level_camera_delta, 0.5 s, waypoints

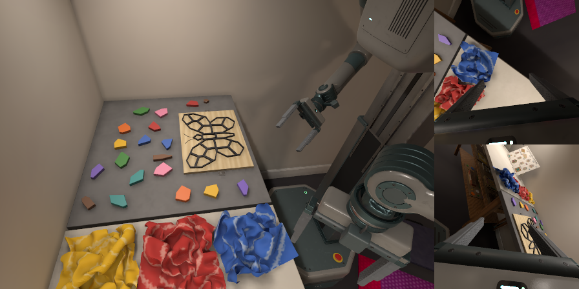R 326 634 718, -65 41 -64, -70 -65 29, 128. L 251 492 194, 0 100 0, 81 0 -58, 128. Base. Camera 691, 3 69 72, 100 -5 0

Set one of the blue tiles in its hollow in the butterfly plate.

R500500499500500500500 L500500500 B520469358
